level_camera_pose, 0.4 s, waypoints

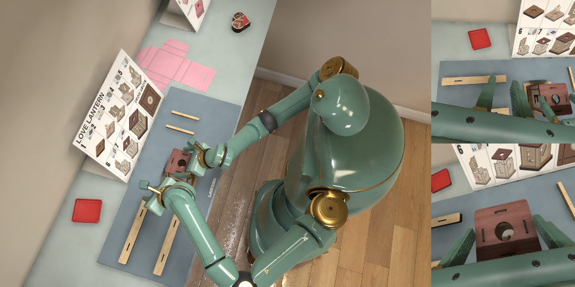R -62 1370 575, -66 72 19, 29 1 96, 99. L -156 1240 407, -51 80 31, 53 0 85, 26. Camera 2299, 4 90 43, 100 -4 0
R485843394434572519529501596099 L461810352449580531553500585026

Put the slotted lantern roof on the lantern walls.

R484843394434572519529501596110
